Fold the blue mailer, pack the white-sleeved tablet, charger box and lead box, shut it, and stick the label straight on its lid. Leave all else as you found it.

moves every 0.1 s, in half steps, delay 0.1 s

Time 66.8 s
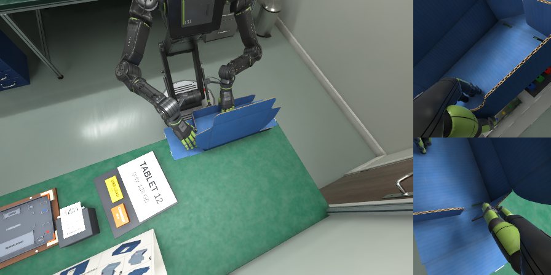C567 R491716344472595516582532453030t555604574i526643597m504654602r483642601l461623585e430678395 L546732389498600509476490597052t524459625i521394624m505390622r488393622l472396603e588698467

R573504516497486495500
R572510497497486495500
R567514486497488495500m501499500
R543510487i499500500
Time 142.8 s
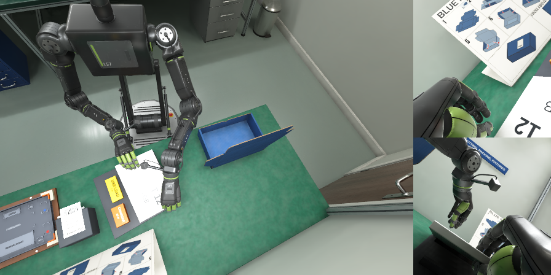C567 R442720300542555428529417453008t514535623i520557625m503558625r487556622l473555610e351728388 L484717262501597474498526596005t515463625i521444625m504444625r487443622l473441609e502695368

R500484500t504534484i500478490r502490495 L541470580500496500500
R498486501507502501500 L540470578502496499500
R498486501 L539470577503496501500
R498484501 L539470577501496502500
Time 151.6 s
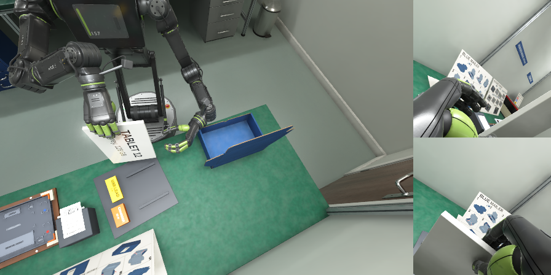C567 R443643309506597478526477406005t514535623i520555625m504555624r488554621l473555610e367641354 L481672315403499475475511596044t515482625i521424625m504424625r487424622l472421609e499696421

Rt501531485i499476487m501492496
hold
hold
L495496503
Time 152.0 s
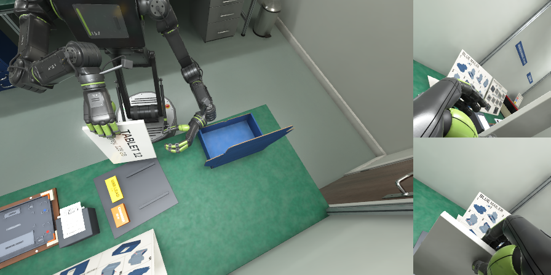C567 R443643309506597478526477406005t514535623i521555625m505555624r488554621l473555610e367641354 L481672316403499476476511596044t515482625i521424625m504424625r487424622l472421609e499696421

hold
hold
hold
B500502501
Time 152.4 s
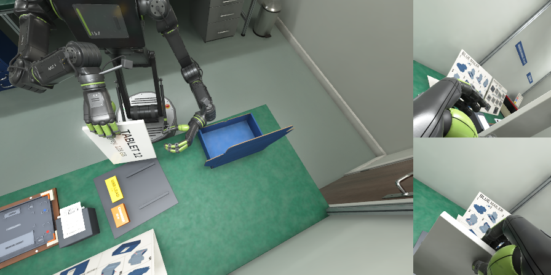C567 R443643309506597478526477406005t514535623i521555625m505555624r488554621l473555610e367641354 L480672316403499476476511596044t515482625i521424625m504424625r487424622l472421609e499697421

B499508504
B498517507
B497526511
Rt502532485i498477488r500494497 B497535515
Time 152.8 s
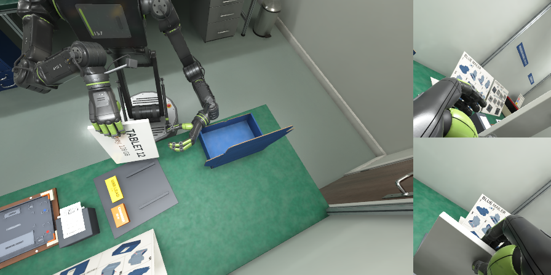C567 R449643311507597478528477407005t514535623i521555625m505555624r488554621l473555610e372641354 L486672318403500474474511596044t515482625i521424625m504424625r487424622l472421609e503697423

B496542518
B495547520
B495552523
B495555524
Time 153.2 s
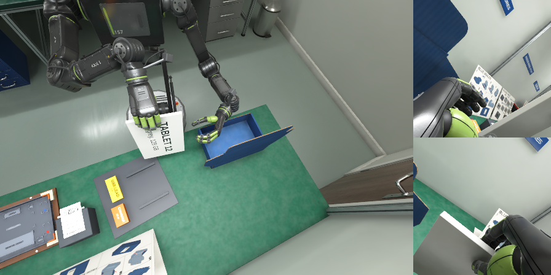C567 R477643319508597478533477409005t515535623i522555625m505555624r487554621l473555610e395641357 L514672328405499468469511594044t515482625i521424625m504424625r487424622l472421609e522697433

B494556524
B494556524
B494555524
B495552523
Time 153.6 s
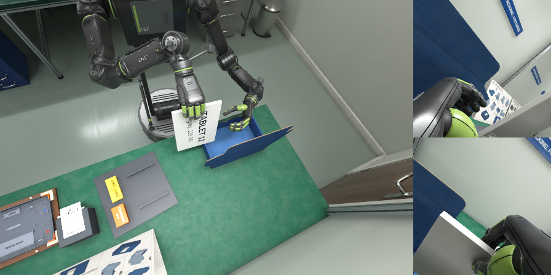C567 R511643332509597479540477411005t515535623i522555625m505555624r487554621l473555610e425641363 L547672343408499461462511592044t515482625i521424625m504424625r487424622l472421609e547697448

B495548521
L494496501 B496542518
R491494500499500498500 B497535515
B497527512
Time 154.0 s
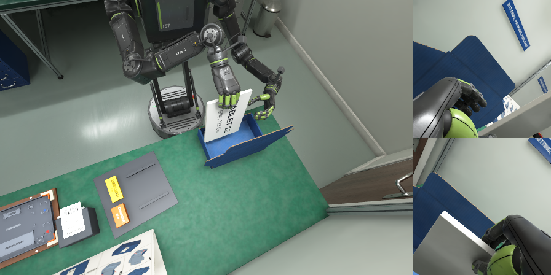C567 R538643344511597479545477414005t515535623i522555625m505555624r487554621l473555610e451641370 L573672358410499456456511589044t515482625i521424625m504424625r487424622l472421609e567697463

B498519508
R492494502 B499510504
hold
hold
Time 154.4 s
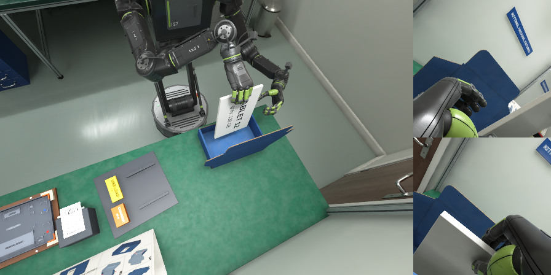C567 R547643349512597479547476415005t515535623i522555625m505555624r487554621l473555610e462641374 L582672363411499454454511588044t515482625i521424625m504424625r487424622l472421609e575697470

hold
hold
Rt503532485i498477487
hold
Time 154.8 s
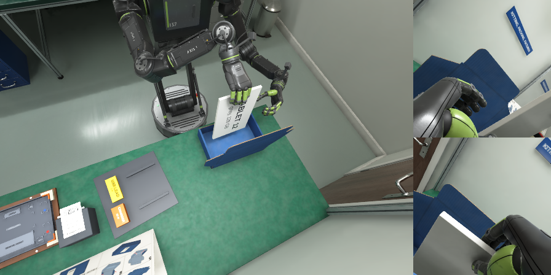C567 R546643348512597480547476415005t515535623i522555625m505555624r487554621l473555610e462641374 L581672363411499454454511588044t515482625i521424625m504424625r487424622l472421609e575697469

hold
hold
hold
hold
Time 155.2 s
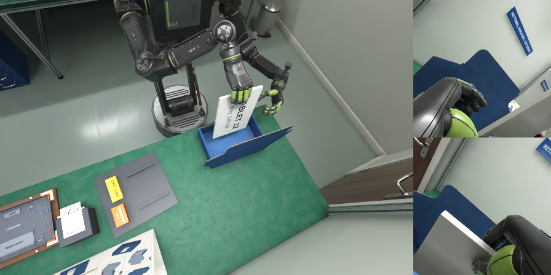C567 R546643348512597479547476415005t515535623i520555625m505555624r487553620l473555610e462641374 L581672363411499454454511588044t515482625i521424625m504424625r487424622l472421609e575697470

L472494481488498495500
L448490459477494489500
L443492459480496492500
L447494471489498496500
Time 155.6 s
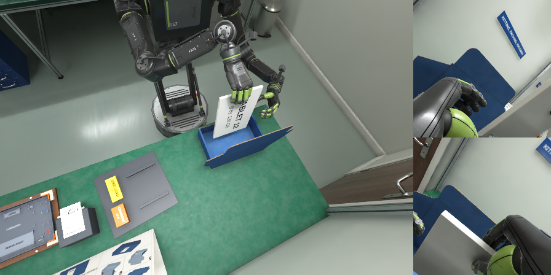C567 R546643348512597479547476415005t515535623i520555625m505555624r487553620l473555610e462641374 L574671357412498452453522585044t515482625i521424625m504424625r487424622l472421609e571698465

L451494478495498498500
L456496484
L474498493
hold
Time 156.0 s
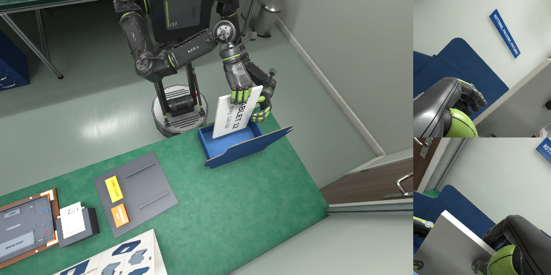C567 R546643348512597479547476415005t515535623i520555625m505555624r487553620l473555610e462641374 L565671352412498452453526584044t515482625i521424625m504424625r487424622l472421609e564700461

L496496502
hold
Lt500494500i500504500m500505500r500506500l500504500
hold
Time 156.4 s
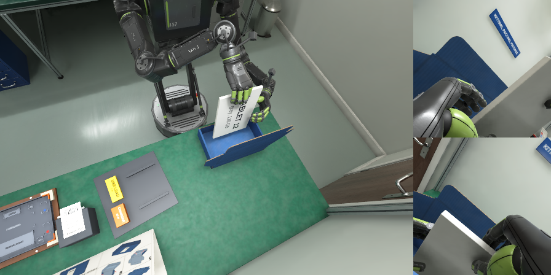C567 R546643348512597479547476415005t515535623i520555625m505555624r487553620l473555610e462641374 L565671352413497452453526584043t515482625i521424625m504424625r487424622l472421609e564700461

Lt500494500i500504500m500505500r500506500l500504500
Lt500495500i500504500m500505500r500506500l500504500
Lt500496500i500504500m500505500r500506500l500504500
Lt500496500i500504500m500505500r500506500l500505500
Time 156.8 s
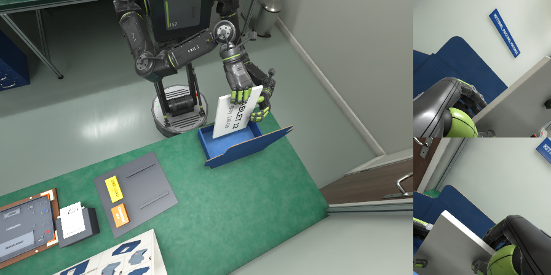C567 R546643348512597479547476415005t515535623i520555625m505555624r487553620l473555610e462641374 L565671352413497452453526584030t515475625i521429625m504431625r487432622l472427609e564700461

Lt500495500i500504500m500505500r500506500l500505500
Lt500495500i500504500m500505500r500506500l500505500
Lt500495500i500504500m500505500r500506500l500505500
Lt500495500i500504500m500505500r500506499l500505500
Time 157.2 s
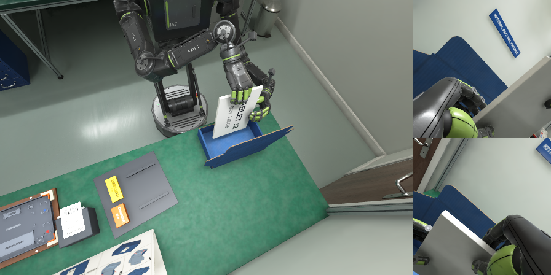C567 R546643348512597479547476415005t515535623i520555625m505555624r487553620l473555610e462641374 L565671352413498452453526584019t516469625i521434625m504437625r487440622l472433609e564700461

Lt499495500i500504500m500505500r500506499l500506500
Lt500495500i500504500m500505500r500506500l500506500
Ri499476487m500493497 Lt500499499i500504500m500505500r500502500l500506500
Li500504500m500505500r500499500l500506500
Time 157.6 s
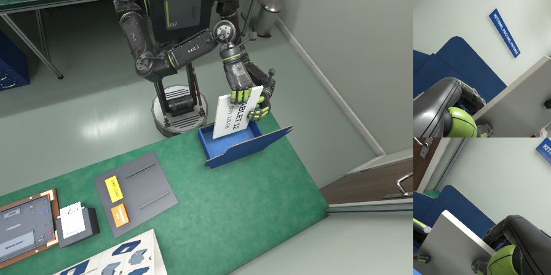C567 R546643348512597479547476415005t515535623i520556625m505555624r488553620l473555610e462641374 L565671352413498452453526584010t515466625i521439625m504443625r487446622l472440609e564700461

Lt500499499i500504500m500501500l500506500
Li500504500
Lt500499500i500504500
Lt501492498i500503499m500503499r500502499l501502500
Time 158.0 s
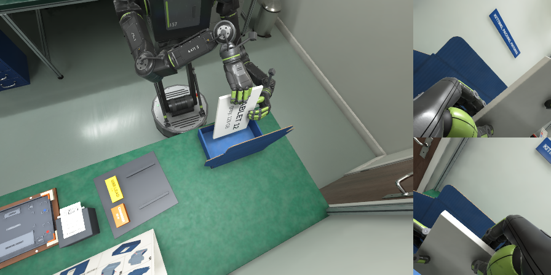C567 R546643348512597479547476415005t515535623i521555625m505555625r487553620l473555610e462641374 L565671352413498452453526584009t515468625i521443626m504444626r487444622l472446610e564700461

Lt502475491i499511496m501507497r501504499
Lt505462481i499518491m501511494r501505498
Lt505459477i499521489m501512493r501505498l501502499
Li498522489m500513494l501504499
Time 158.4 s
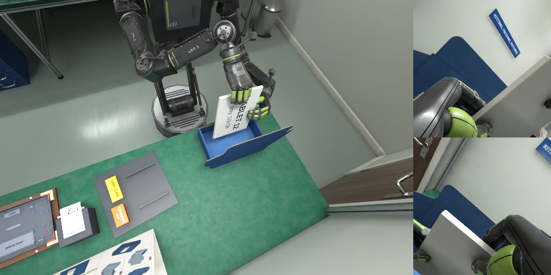C567 R546643348512597479547476415005t515535623i521555625m505555625r487553620l473555610e462641374 L565671352413498452453526584005t516465624i522444625m505445625r488446621l472447610e564700461

Lt505460478m500513494
Ll501503499
Ll501502499
R495494503501500497500 L498494501502500499500
R484496495507500487500 L498486501509500487500
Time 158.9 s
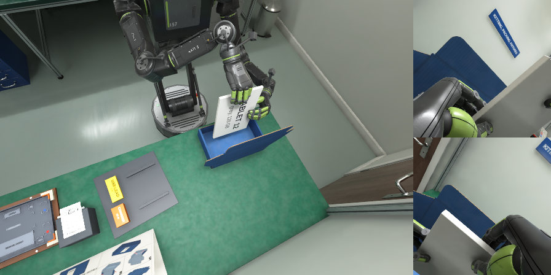C567 R546643348512597479547476415005t516535623i521556625m505555625r487553620l473555610e462641374 L565671352412498452453526584004t516465624i522444625m503446625r488447621l472448610e564700461

R471498488514500475500 L496476500515500477500
R465500484518500469500 L495472498519500470500
R464504482518500469500 L492472497519500468500
R466508486516498469500 L491472500516498469500
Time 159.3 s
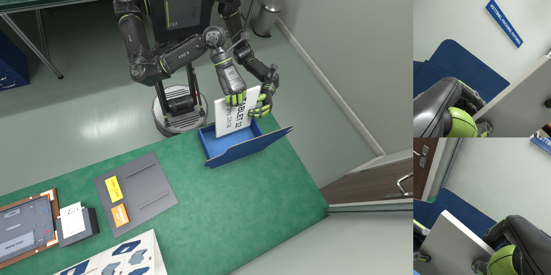C567 R542644346527596488543477413005t515535623i521556625m505555625r488553620l473555610e455647372 L565668352413516453457525587004t516465624i522444625m503446625r488447621l472448610e573696462

R470508489514496470500 L491472500515496472500
R470510490514496470500 L488472499514496470500
R470514489514498470500 L487472500514496470500
R471518488513498469500 L486474498514496470500
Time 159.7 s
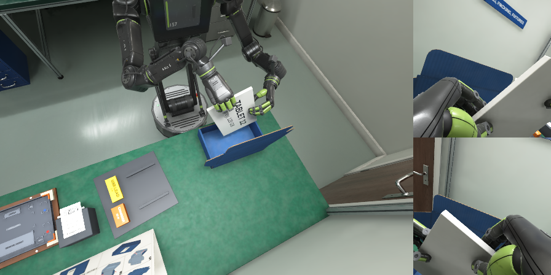C567 R537646343548588500540478411005t515535623i521556625m505555625r488553620l473555610e445659373 L563664351421541455461524589004t516465624i522445625m503446625r488447621l472448610e582688461

R472518489513496469500 L483474497513496469500
R474520489513496469500 L482476496513496469500
R477522489513496469500 L482476496514496470500t504460478m502513493l502503499
R478524491516496469500 L480478497514496470500
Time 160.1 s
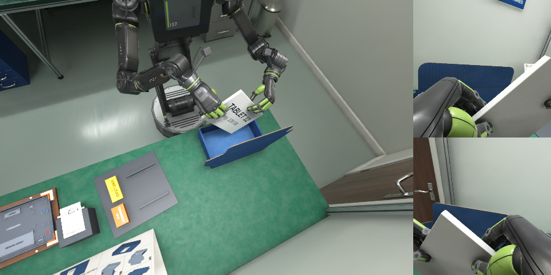C567 R532650340567574510537479409005t515535623i521555625m505555625r487553620l473555610e435671377 L561660350434563458465523591004t516465624i522444625m503446625r488447621l472448610e587680456

R478526493516498469500 L480478497513496469500
R480528492513498469500e472544532 L479480495513496469500
R483530493513496469500e474540533 L478480493516496469500
R486530494513496469500 L477482494516496469500
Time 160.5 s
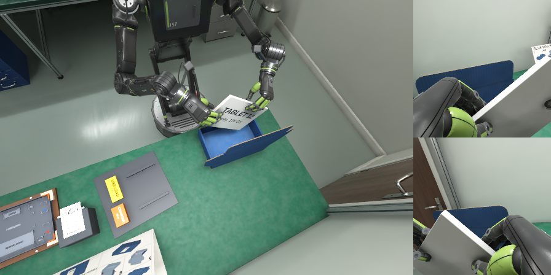C567 R528656337582554519534481408005t515535623i521555625m505555625r487553620l473555610e428681384 L558657349452580464467521592004t515465624i522445625m503446625r488447621l472448610e589671448

R487530493513498469500 L476484492513498469500
R491532496516498469500 L476486492513498469500
R494534496516498469500 L476486492513496469500
R495534498513498469500 L476488492513496469500
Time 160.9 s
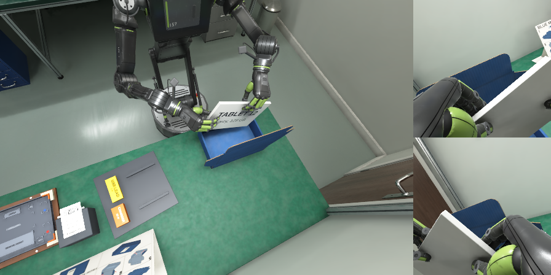C567 R525662335591531526532483407005t515535623i521555625m505555625r487553620l473555610e424690392 L555655348473593474470518594004t515465624i522445625m503446625r488447621l472448610e587662438

R496534497513496469500 L474490493514496470500
R499534498514496470500 L474490493513496469500
R500532500513498473500 L476492492512496471500
R501520502509500482500 L487494496507498483500
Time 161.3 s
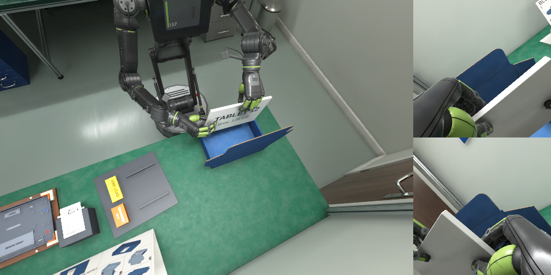C567 R524669334595506530531486406005t515535623i521555625m505555625r487553620l473555610e427696400 L551654346497599484472515595004t515465624i522444625m503446625r488447621l472448610e582653429

L496494500
hold
hold
R499496503
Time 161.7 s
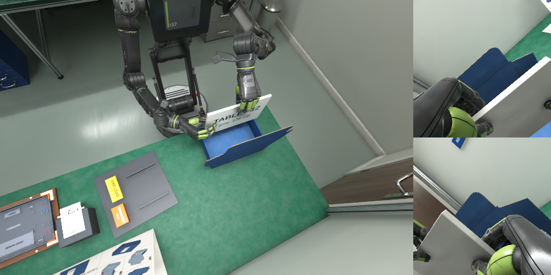C567 R524672334595497531530487405005t515535623i521555625m505555625r487553620l473555610e430699403 L549654345505599487472513595004t515465624i522444625m503446625r488447621l473448610e580650426

hold
R499496503
hold
R500498504t501527488i498480490m500494497r501496499
Rt500512496i499491496m500497498r500498499
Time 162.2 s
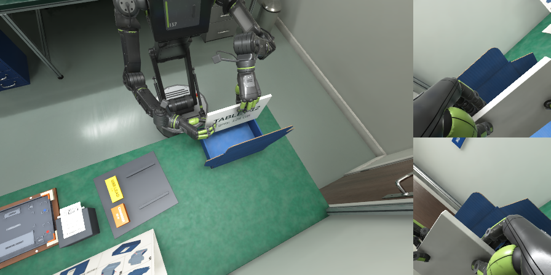C567 R524671334595497531530487405005t515535623i521555625m505555625r487553620l473555610e430698403 L549654345504599487472513595004t515465624i522444625m503446625r488447621l473448610e580650427

Rt500499500i500501500m500501500r500501500l500501500
Rt500497500i499503500m500503500r500503500l500503500
Rt500495500i500504500m500504500r500505500l500505500
Rt500486500i500514500m500514500r499514501l500514500
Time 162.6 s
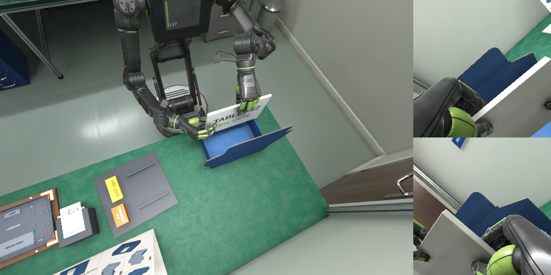C567 R524672334595497531530487405009t516533624i522558625m504557625r487555621l473556610e430699403 L549654345504599487472513595004t515465624i522444625m503446625r488447621l473448610e580650427

Rt500488501i500517500m500516501r500512500 Lm502514492
Ri499513500m500512501r500511501
Rt500498500i499504500r501507500l500508499
Ri500498500 Li498523488m504514492r500502499l499500500
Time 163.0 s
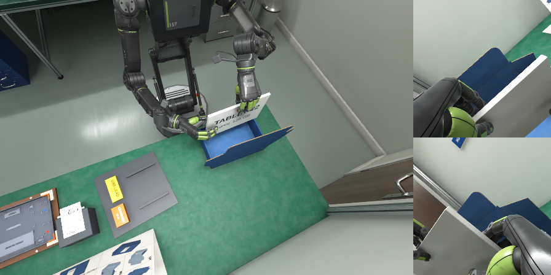C567 R525672334595497531530487405037t515521624i521574625m504572625r487568621l473570610e430699403 L549654345504599487472514595004t516465624i522444625m501447625r488448621l473450609e580650427

Rl500504500
hold
R498498501 Li500523489m502513493
R481498494
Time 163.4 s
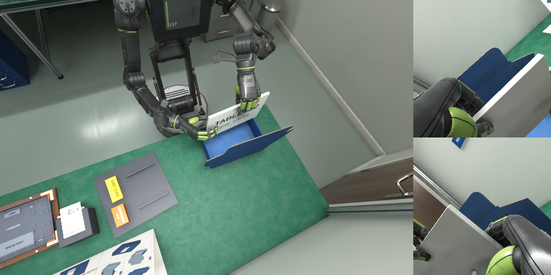C567 R525672334595497531530487405036t516521624i521572625m504573626r488573621l473575609e430699403 L549654345504599487472514595004t517464624i520444625m504447625r488449620l472450609e580650427

R460498487 Lt502461478m499511494
R449500483 Lt502460478i500521489m496509495r500501500
R448498482
R455504487494496510500 L502504504495500498500i501523489m500513493
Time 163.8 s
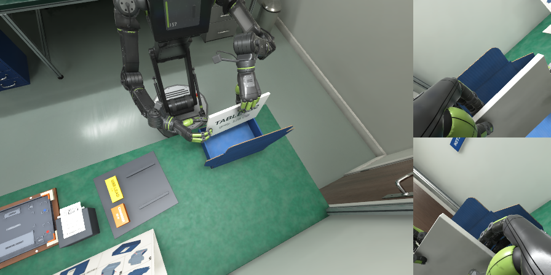C567 R518672331595497530530487405036t516521624i521572625m504573626r488573621l473575609e427698403 L549654345504599487472514595004t516464624i519444625m504446625r488448620l472450609e580650427

R467510497489494522500 L508516503489502496500
R474512502484494526500 L512522501487504497500t503461479m502515492r501503499
R477514503484494526500 L512520501487504497500i501524488m504515491
R477514503485494528500 L509520500487504497500
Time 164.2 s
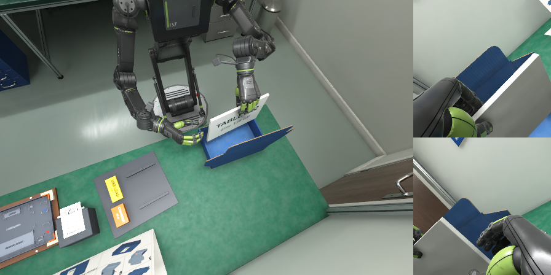C567 R509675329594512533535484408036t516521624i521572625m504573626r488573621l473575609e420695400 L551658344506598481473520594004t515464624i518443625m502447625r488449621l472450609e582654430

R474514502485494528500 L509520500487502497500m500512494
R474514502484494526500 L509522500487502497500
R475514504484494526500 L509524500487504497500
R476514506485494528500 L509522500486504498500
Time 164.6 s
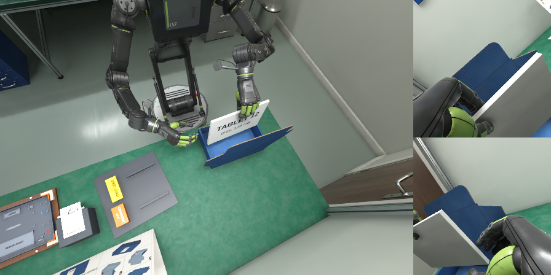C567 R504679329587534534542482411036t516521624i521572625m504573626r488573621l473575609e413691396 L553664343507596472476529593004t517464624i520443625m506446626r488448621l472450609e584660435

R477516503483494529500 L510522502485504497500
R477516503485492528500 L512522501487504496500
R478514505484494526500 L509522500487504497500t501462479l501500500
R484508504488496517500 L507514501
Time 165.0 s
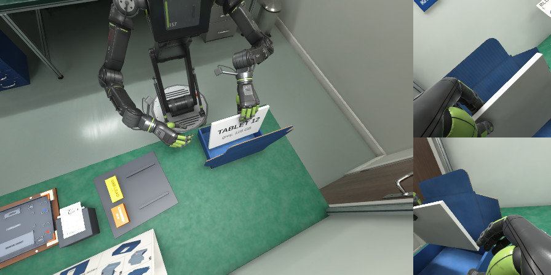C567 R498684329576556533551481416036t516521624i521572625m504573626r488573621l473575609e407686393 L555670342509592462480539590004t517464624i520443625m506446626r488448621l472450609e586666441

R495500503496498506500 L502502504496500500500
hold
hold
hold
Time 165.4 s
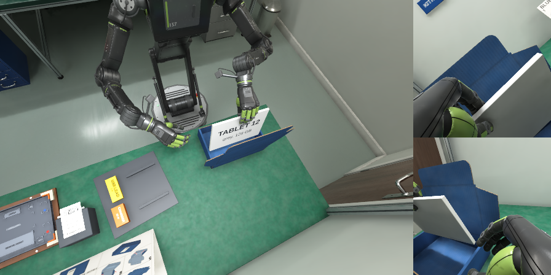C567 R496686329571563532553481417036t516521624i521572625m504573626r488573621l473575609e406684392 L556673342509591459481542589004t517464624i520443625m506446626r488448621l473449609e587669443

hold
L502492504
R503496505 L504492503
hold
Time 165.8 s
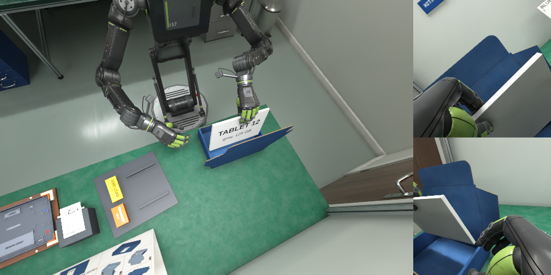C567 R496686329571563532553481417036t516521624i521572625m504573626r488573621l473575609e406684392 L556673342509591459481542589004t517464624i520443625m506446626r488448621l473449609e587669443

Lt500462479l501501499
hold
L500494504
R500498504497500504500 L503498501498500496500
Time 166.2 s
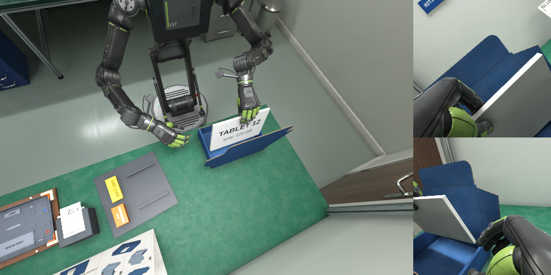C567 R496686329571563532553481417036t516521624i521572625m504573626r488573621l473575609e406684392 L557673342509591459481542589004t517464624i520443625m506446626r488448621l473449609e587668443

R497500508492496515500 L509510491498502492500
R494502510486494525500 L512520483496504488500
R494504510483494529500 L512524483495504491500
R495504512483494529500 L510524488497502495500
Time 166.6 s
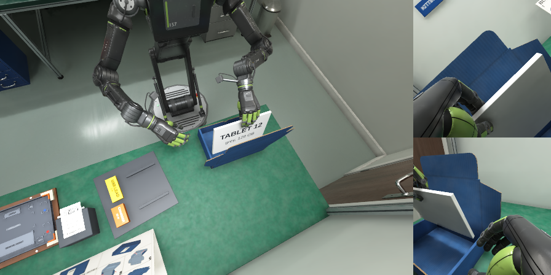C567 R495687330561574528558483420036t516521624i521572625m504573626r488573621l473575609e404682391 L559676339514589457485544588004t517464624i520443625m506446626r488448621l473449608e587669443

R493504513485494528500 L505522493498500496500m498513493
R496502513483494529500 L503518496e498504501
R495504512483494529500 L503516496
R495504512485494528500 L504516495497500499500t500462480m503514492r500503499
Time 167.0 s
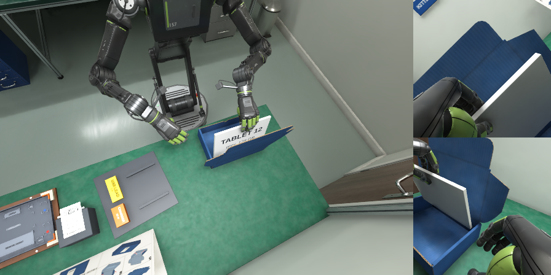C567 R493689332542589520565487425036t516521624i521572625m504573626r488573621l473575609e403678388 L560682336515589457486545588004t516464624i520443625m502447625r488448621l473449608e586671444

R496504513485494528500 L503520496
R496506513483492529500 L503520496
R496504513483492529500 L503522496
R496504513483494529500 L502520495
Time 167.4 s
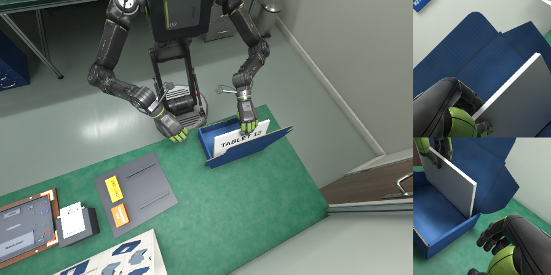C567 R491692334520597510571493430036t516521624i521572625m504573626r488573621l473575609e404674385 L561688335515589457486545588004t516464624i520443625m502447625r488448621l473449608e585673444

R496506513485494528500 L503518496l499500500
R496506511488494524500 L502516499
R497502508492498515500 L500508500
hold
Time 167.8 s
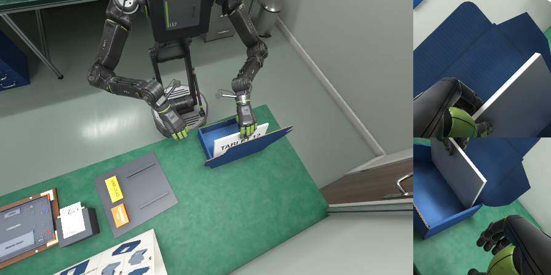C567 R490693335501600501574500433036t516521624i521572625m504573626r488573621l473575609e406672382 L562693333515589457486545588004t516464624i520443625m502447625r488448621l472449609e584675445

L499492503
hold
hold
hold
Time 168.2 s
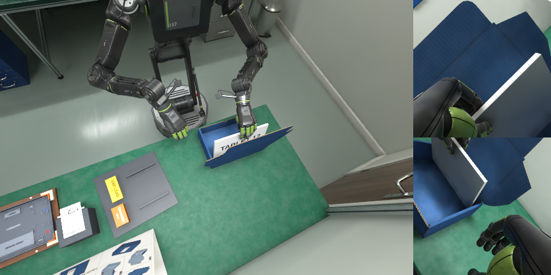C567 R489693335500600500574500432036t516521624i521572625m504573626r488573621l473575609e406671382 L562693333515589456486546588004t516464624i520443625m502447625r488448621l472449609e583675444

hold
R499500503 Lt499462480r501504498l501501500
hold
hold
L500512500495498507500
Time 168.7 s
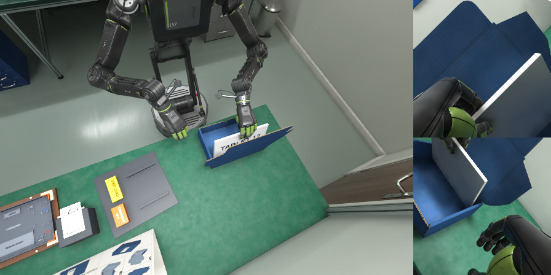C567 R489694335500600500574500432036t516521624i521572625m504573626r488573621l473575609e406672382 L562693333515589456486546588004t516464624i520443625m502447625r488448621l472449609e583675444

L500528500488494513500
L495532512487492509500
L490526525485492501500t499462480r500503499l499500500
L489526535483492497500
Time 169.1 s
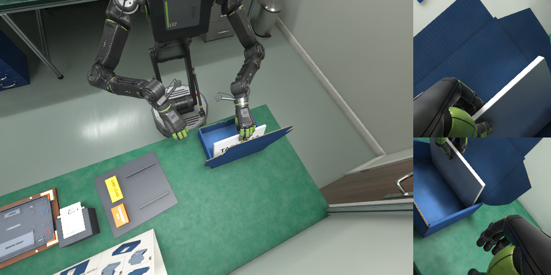C567 R489694335500600500574500432036t516521624i521572625m504573626r488573621l473575609e406672382 L561698333512587451481550584004t515464624i520444625m502447625r488448621l473449609e581680448

L488528538482492496500e485540541
L490532537484494495500
L490536534485494497500
L492538533488494499500
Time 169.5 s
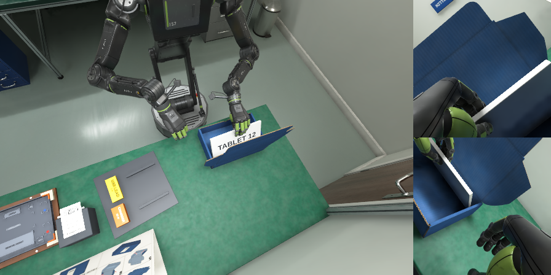C567 R489693336500600500574500432036t516521624i521572625m504573626r488573621l473575609e406671382 L558703340517579441479562576004t514465624i520445625m503447625r487448622l471449609e578689456

L490538530493496499500t501460479i499521490
L491538527497496499500
L491536522501496502500i499519491l501500500
L496524513
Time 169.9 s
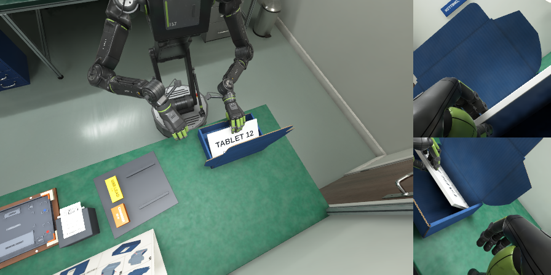C567 R489694335500600500574500432036t516521624i521572625m504573626r488573621l473575609e407672382 L556710347521574436478567571005t513467625i521447624m503448624r487448621l471449609e573696464

Li498517491m502512494
hold
L499510503
L499512503508500503500t501467486i498513494m502510496r500503499
